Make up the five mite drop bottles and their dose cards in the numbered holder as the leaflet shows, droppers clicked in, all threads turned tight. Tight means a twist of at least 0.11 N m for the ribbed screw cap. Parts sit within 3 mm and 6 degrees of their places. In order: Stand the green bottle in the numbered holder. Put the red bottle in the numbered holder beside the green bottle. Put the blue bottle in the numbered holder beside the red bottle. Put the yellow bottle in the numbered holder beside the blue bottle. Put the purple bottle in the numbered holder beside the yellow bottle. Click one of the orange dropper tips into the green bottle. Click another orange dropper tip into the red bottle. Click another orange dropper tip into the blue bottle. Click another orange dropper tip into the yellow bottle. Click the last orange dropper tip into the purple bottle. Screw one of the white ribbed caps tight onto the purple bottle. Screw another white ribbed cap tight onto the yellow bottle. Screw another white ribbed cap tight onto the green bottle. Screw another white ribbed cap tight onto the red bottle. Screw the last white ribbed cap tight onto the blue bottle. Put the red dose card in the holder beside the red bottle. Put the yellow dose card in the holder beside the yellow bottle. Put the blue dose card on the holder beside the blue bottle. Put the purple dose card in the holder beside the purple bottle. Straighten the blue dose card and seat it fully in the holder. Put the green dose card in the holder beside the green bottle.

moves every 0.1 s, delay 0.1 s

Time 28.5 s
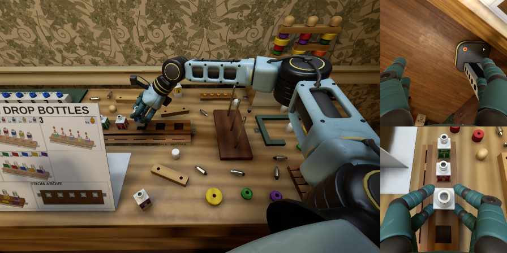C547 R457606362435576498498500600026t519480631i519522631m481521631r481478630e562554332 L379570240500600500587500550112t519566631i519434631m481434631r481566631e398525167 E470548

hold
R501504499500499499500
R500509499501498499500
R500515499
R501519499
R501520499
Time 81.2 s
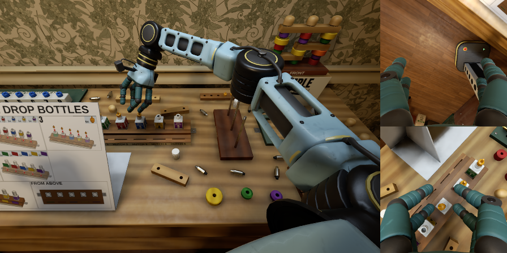C547 R454595360457582462434500575031t519476631i519524631m481524631r481476631e537551332 L379569240500600500587500550112t519566631i519434631m481434631r481566631e398526167 E470548

R501513499
R501511499
R502507499
hold
hold
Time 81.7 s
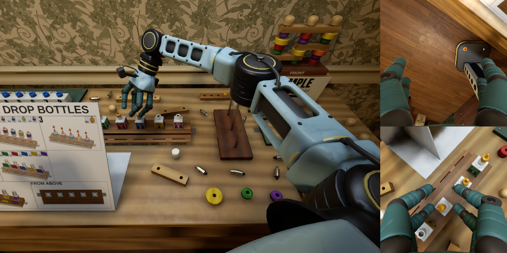C547 R454599360457582462434500575031t519476631i519524631m481524631r481476631e537553332 L379569240500600500587500550112t519566631i519434631m481434631r481566631e398526167 E470548

Rt500506500i500494500m500495500r500505500
hold
Rt500506500i500494500m500495500r500505500
Rt500506500i500494500m500495500r500505500
Rt500506500i500494500m500495500r500505500
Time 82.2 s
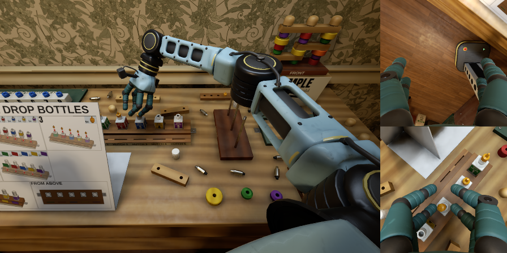C547 R454599360457582462434500575018t519484631i519517631m481518631r481482631e537553332 L379569240500600500587500550112t519566631i519434631m481434631r481566631e398526167 E470548

Rt500506500i500494500m500495500r500505500
Rt500506500i500494500m500495500r500505500
Rt500506500i500494500m500495500r500505500
Rt500506500i500494500m500495500r500505500
Rt500505500i500494500m500495500r500505500
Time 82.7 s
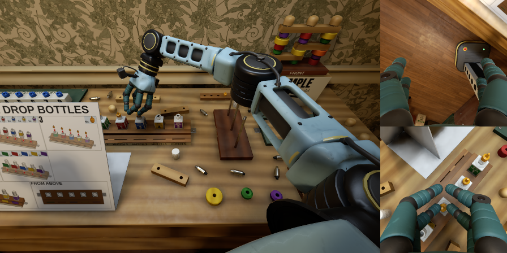C547 R454599360457582462434500575000t519493632i519509631m481511631r481489631e537553332 L379569240500600500587500550112t519566631i519434631m481434631r481566631e398526167 E470548

Rm500495500r500505500
Rt500502499i500497499m500498499r500502499
Rt500504498i500494497m500495498r500505498
hold
Rt500506498i500493497m500494498r500506498
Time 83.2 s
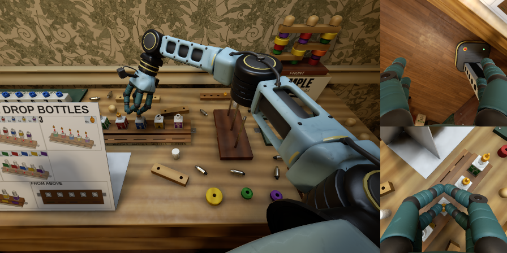C547 R454599360457582462434500575000t519495632i519507632m481509631r481491631e537553332 L379569240500600500587500550112t519566631i519434631m481434631r481566631e398526167 E470548

hold
Rt500505498
Rt500504498r500505498
R500500499i500494497
R500500498
R500502498
R501504499t500503498
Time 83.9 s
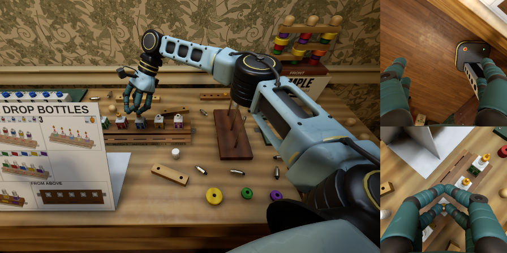C547 R454599360457582462434500575000t519495631i519507632m481509631r481491631e537553332 L379569240500600500587500550112t519566631i519434631m481434631r481566631e398526167 E470548

R501507499
R501509499i500494497
R501511499i500495498
R502512500
Ri500495498
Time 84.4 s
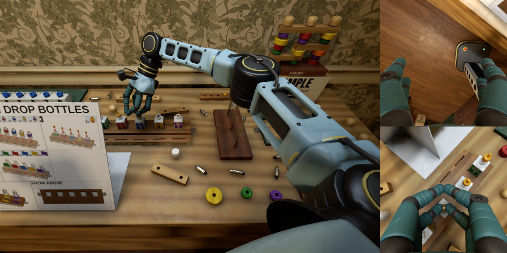C547 R453601360457582463434500575000t519495631i519507631m481509631r481491631e536554332 L379570241500600500587500550112t519566631i519434631m481434631r481566631e398526168 E470548

Rt500503499
hold
hold
R501502499t500503498i500496497
R501498499
R501495499t500502498
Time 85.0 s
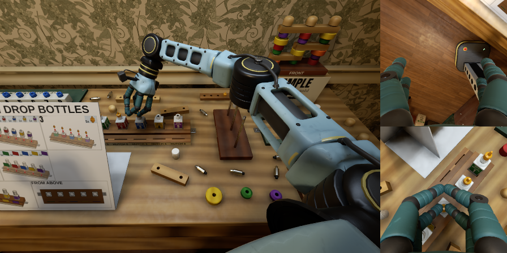C547 R454601361457582463434500575000t519495631i519507631m481509631r481492630e536554332 L379570241500600500587500550112t519566631i519434631m481434631r481566631e398526168 E470548

R501492499t500502499i500496498
hold
hold
hold
hold
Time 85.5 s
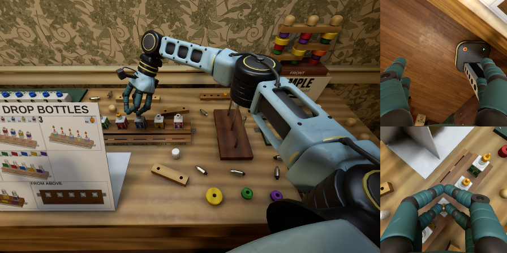C547 R454600360457582462434500575000t519495630i519507630m481509631r481491631e537553332 L379569240500600500587500550112t519566631i519434631m481434631r481566631e398525167 E470548

R501499500
Rt500502499
hold
hold
R502501499
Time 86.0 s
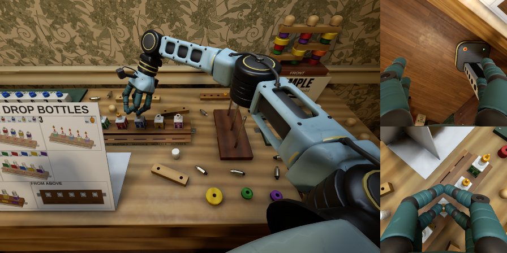C547 R454599360457582462434500575000t519495630i519507630m481509631r481491631e537553332 L379569240500600500587500550112t519566631i519434631m481434631r481566631e398526167 E470548

R502504499
Rt500498500i500500499m500497499r500502499
R501504499t500492500i500506500m500502499r500498499
Rt500488501i500511501m500506500r500494500
Ri500509501m500506500
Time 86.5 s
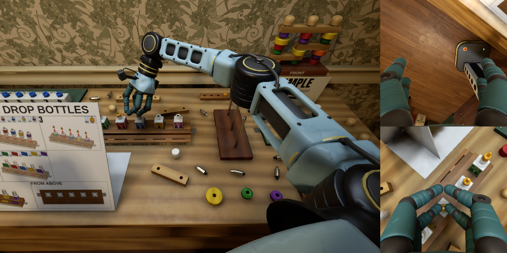C547 R454601360457582462434500575008t519488631i519512630m481511631r481489631e537554332 L379569240500600500587500550112t519566631i519434631m481434631r481566631e398525167 E470548

Rt500495500
R502499500t500499500i500501500
Rt500501500
hold
R503497500500501501500i500499500
R508486504500506501500t500501500
R517475511500513500500i500499500
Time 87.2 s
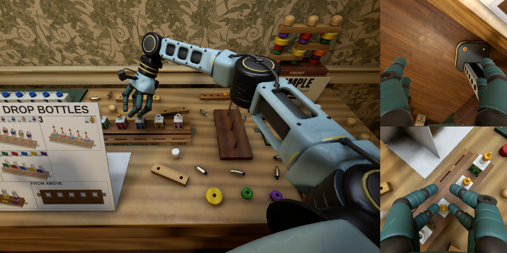C547 R454601360456582462435500576017t519484631i519517631m481515631r481485631e538554332 L379570240500600500587500550112t519566631i519434631m481434631r481566631e398526167 E470548

R536474527500523500500t500501500i500499500e544484504
R554480542500532500500
R569492553500538500500
R573502557500540500500
R568514553500539500500
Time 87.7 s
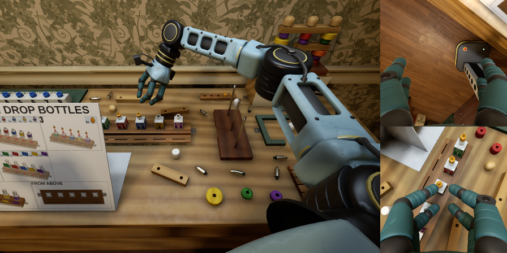C547 R470594374446582480465500594015t519485631i519516631m481515631r481485631e559550332 L379570240500600500587500550112t519566631i519434631m481434631r481566631e398526167 E470548

R557521544500535501500e543506492
R538519529500525500500e528503493
R521511515
R509504505500506500500
hold
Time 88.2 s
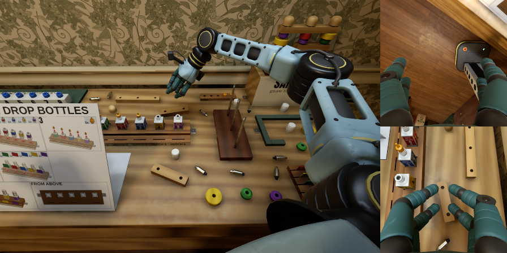C547 R487600388442582501502500600014t519485631i519515631m481515631r481485631e570552330 L379570240500600500587500550112t519566631i519434631m481434631r481566631e398526167 E470548

hold
hold
B499499500
B495491499
B488478498
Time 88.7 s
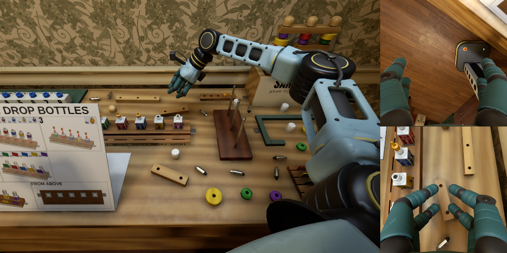C547 R488600388443582502503500600014t519485631i519515631m481515631r481485631e571552330 L379570240501600500587499550112t519566631i519434631m481434631r481566631e399526167 E470548

B481467498
B479463497
B482468497
R498500499 B490481499
hold
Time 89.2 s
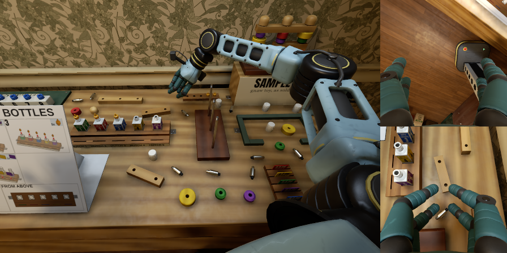C547 R486600388441581502503500600014t519485631i519515631m481515631r481485631e566552330 L378569240499600500587501550112t519566631i519434631m481434631r481566631e394526167 E470548

hold
hold
hold
hold
hold
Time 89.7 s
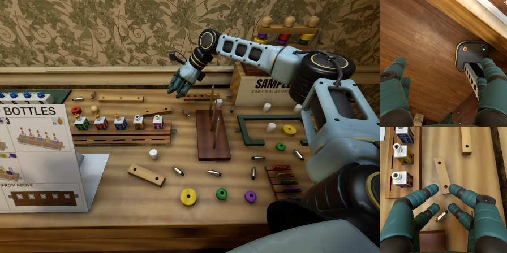C547 R487600388442582502503500600014t519485631i519515631m481515631r481485631e570552330 L379570240500600500587500550112t519566631i519434631m481434631r481566631e398526167 E470548

hold
hold
hold
hold
hold
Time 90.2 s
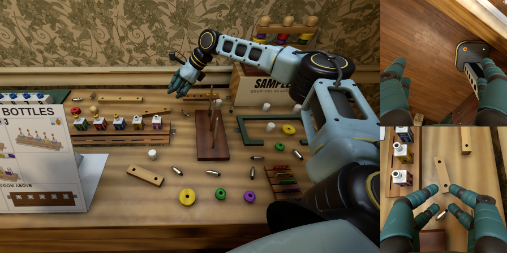C547 R487600388442582502503500600014t519485631i519515631m481515631r481485631e570552330 L379570240500600500587500550112t519566631i519434631m481434631r481566631e398526167 E470548

hold
hold
R514492510500510500500
R529486523500521500500
R548487538500531500500
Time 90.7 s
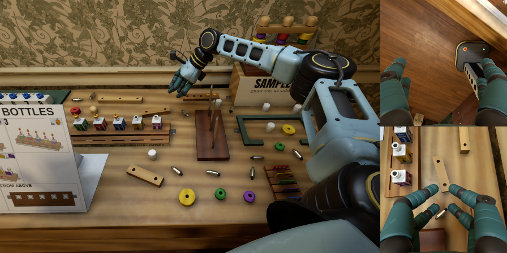C547 R491599391443582506510500599014t519485631i519515631m481515631r481485631e572551329 L379570240500600500587500550112t519566631i519434631m481434631r481566631e398526167 E470548

R560495548500536500500
R567508554500538500500e516499493
R566520555500538500500
R557533547501535499500
R544540535501530499500
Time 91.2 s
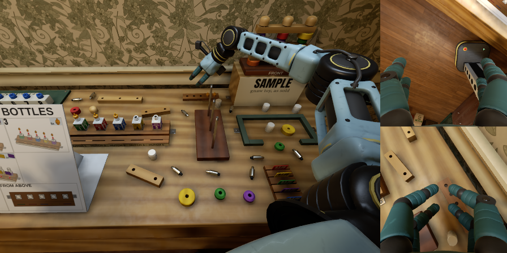C547 R514602411452582531555501583014t519485631i519515631m481515631r481485631e578551327 L379570240500600500587500550112t519566631i519434631m481434631r481566631e398526167 E470548

R528533521501521499500
hold
hold
hold
hold
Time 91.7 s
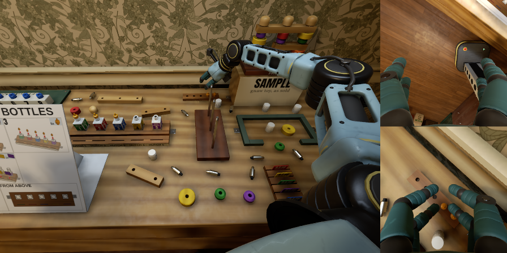C547 R521610417459582540570500572014t519485631i519515631m481515631r481485631e578553327 L379570240500600500587500550112t519566631i519434631m481434631r481566631e398526167 E470548

hold
hold
R500500499
hold
R499500498
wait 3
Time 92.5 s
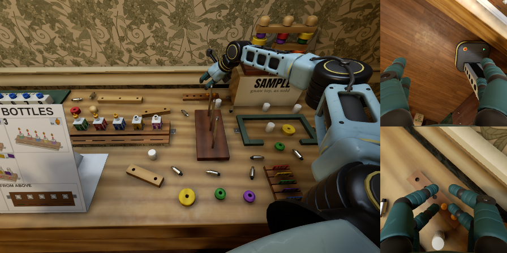C547 R521610416459582540570500572014t519485631i519515631m481515631r481485631e578554327 L379570240500600500587500550112t519566631i519434631m481434631r481566631e398526167 E470548

R500506499
R500513500
R500519500
R500519500
R501515499
R501511499t500505500i500496500m500495500r500505500
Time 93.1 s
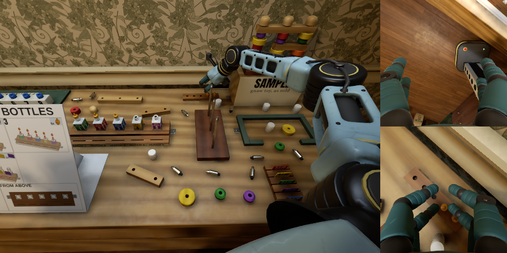C547 R521616417459582540570500572014t519485631i519515631m481515631r481485631e577556327 L379570240500600500587500550112t519566631i519434631m481434631r481566631e398526167 E470548

R501507498
R500504499t500505500i500496500m500494500r500505500
Rt500505500i500495500m500494500r500505500
Rt500505500m500494500r500505500
Rt500505500i500495500m500499500r500501500
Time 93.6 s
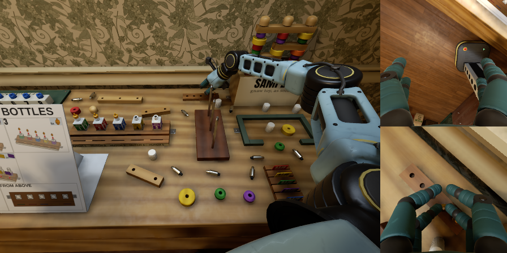C547 R521619417459582540570500572002t519492631i519510631m481509632r481491631e576557327 L379570240500600500587500550112t519566631i519434631m481434631r481566631e398526167 E470548

Ri500495500
Rt500501500i500499500m500496499r500503499
Rt500504498i500495498m500491497r500508497
R500497499t500503498i500496497m500492497r500507497
R499484497t500503498
R495469494i500496498
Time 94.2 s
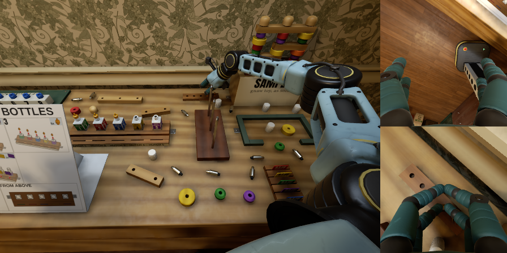C547 R520618417459582540570500572000t519495631i519508631m481508632r481491631e577556327 L379570240500600500587500550112t519566631i519434631m481434631r481566631e398526167 E470548

R482455484500501501500e508480496
R467449473500502501500e507476497
R453451461e505476497
R443458454500502500500e497477500
R437467449500502500500
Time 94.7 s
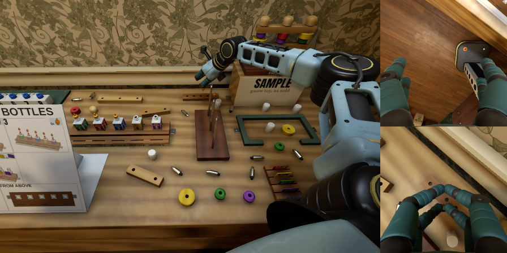C547 R510602409459582541571500570000t519495631i519508631m481508632r481491631e580548326 L379570240500600500587500550112t519566631i519434631m481434631r481566631e398526167 E470548

R434474447500502500500
R432479446499502500500
R432484445499502500500
R432487445499502500500e463485510
R432491445500502500500e458484509
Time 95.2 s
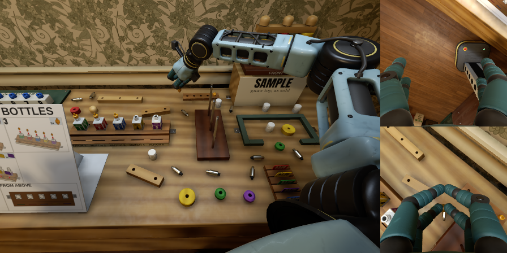C547 R484592389461582542573500568000t519495631i519508631m481508632r481491631e571542329 L379570240500600500587500550112t519566631i519434631m481434631r481566631e398526167 E470548

R431495445500502500500e451485508
R433499446500502501500t500502499i500497499e448487506
R439506450500502501500
R449511458500502501500
R466510471
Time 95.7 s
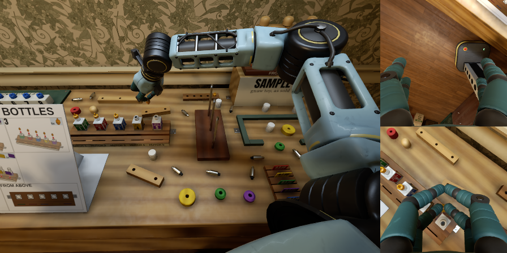C547 R458592369463582543575500566000t519495631i519508631m481508632r481491631e552538331 L379570240500600500587500550112t519566631i519434631m481434631r481566631e398526167 E470548

hold
hold
hold
R501500499
hold
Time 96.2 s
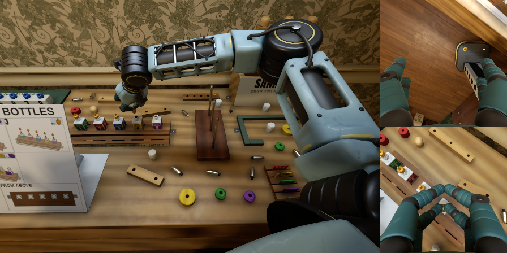C547 R452594364462582544576500565000t519495631i519508631m481508632r481491631e548538331 L379570240500600500587500550112t519566631i519434631m481434631r481566631e398526167 E470548

R501501500
R501506500
R501511501500500499500
R501514501
R501513500
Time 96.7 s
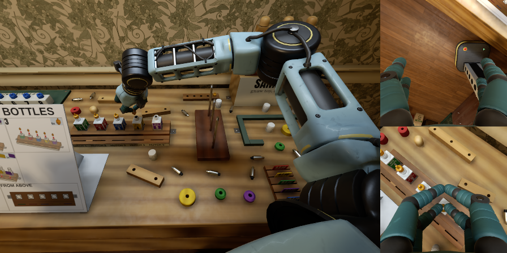C547 R451597364463582544576500565000t519495631i519508631m481508632r481491631e547539332 L379570240500600500587500550112t519566631i519434631m481434631r481566631e398526167 E470548

R501512500
R501510499
R501510499
R502510499
R502511500
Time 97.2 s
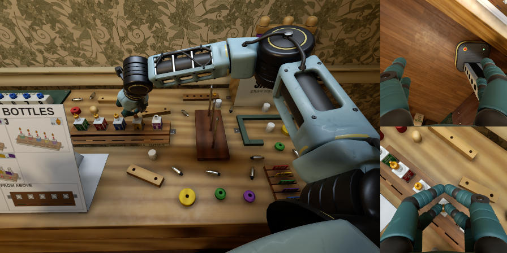C547 R451600364463582544576499565000t519495631i519508631m481508631r481491631e547541332 L379570241500600500587500550112t519566631i519434631m481434631r481566631e398526167 E470548

R501512500
hold
hold
R501507500
hold
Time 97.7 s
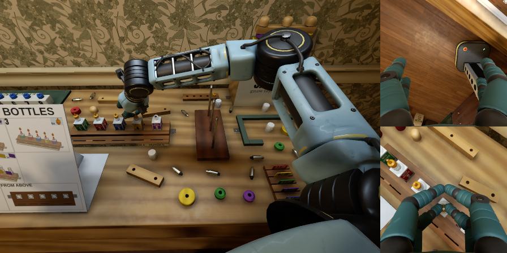C547 R451602365463582544576499565000t519495631i519508631m481508631r481492631e546542333 L379570241500600500587500550112t519566631i519434631m481434631r481566631e397526168 E470548

hold
R501502500
R501498500e500495499
R501495500
R501492499
Rr500506498
hold
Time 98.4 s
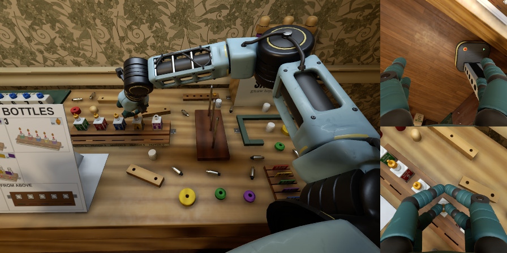C547 R451601364463582544576499565000t519495631i519508631m481508631r481491631e547540332 L379570241500600500587500550112t519566631i519434631m481434631r481566631e398526167 E470548

hold
hold
R501499500
hold
hold
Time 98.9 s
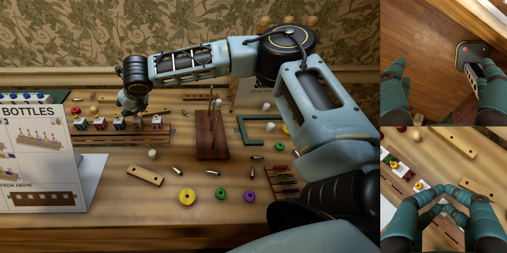C547 R451600364463582544576499565000t519495631i519508631m481508631r481491631e547540332 L379570240500600500587500550112t519566631i519434631m481434631r481566631e398526167 E470548

hold
R502499500
R503498500
hold
hold
hold
